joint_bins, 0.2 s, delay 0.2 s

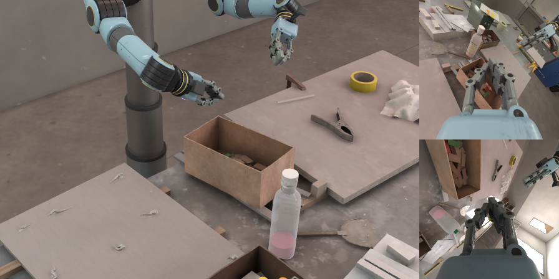R joints 56 11 35 60 -98 -21, 628 -177 379, 0 81 -59, -28 57 78, 0. L joints 16 3 95 56 -62 155, 592 98 387, 62 -71 -34, -56 -70 45, 0. Torso joints 684. Camera 1729 -1117 1254, -63 53 -57, 63 77 2

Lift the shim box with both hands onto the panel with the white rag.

126 128 132 129 127 130 1 128 128 128 128 128 128 0 113
